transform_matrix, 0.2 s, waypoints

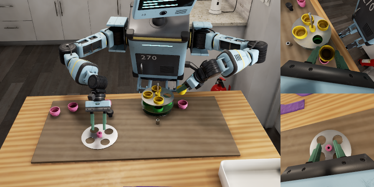R 684 -224 67, 65 11 -75, 17 -99 0, 40. L 416 146 136, -32 -58 -75, -89 46 1, 49. Base. Camera 1614 87 920, -82 -10 -57, -12 99 -1
right matrix: 0.741 0.166 0.650 0.684 0.124 -0.986 0.111 -0.224 0.659 -0.002 -0.752 0.067; gripper: 0.040
left matrix: -0.339 -0.885 -0.318 0.416 -0.666 0.464 -0.584 0.146 0.665 0.013 -0.747 0.136; gripper: 0.049
base: 0.000 0.000 0.000

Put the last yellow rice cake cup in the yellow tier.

right matrix: 0.740 0.167 0.652 0.685 0.123 -0.986 0.112 -0.224 0.662 -0.003 -0.750 0.069
left matrix: -0.334 -0.891 -0.307 0.426 -0.663 0.454 -0.596 0.105 0.671 0.005 -0.742 0.144; gripper: 0.046
